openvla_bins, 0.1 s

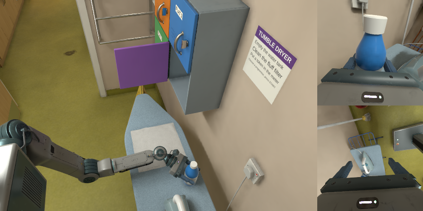R -7 558 529, 19 46 87, -98 18 12, 110. L 183 356 1139, 85 51 -11, -47 65 -60, 70. Camera 2043, 1 -68 -74

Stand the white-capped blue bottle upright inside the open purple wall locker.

128 128 128 128 128 128 255 128 128 128 128 128 128 137
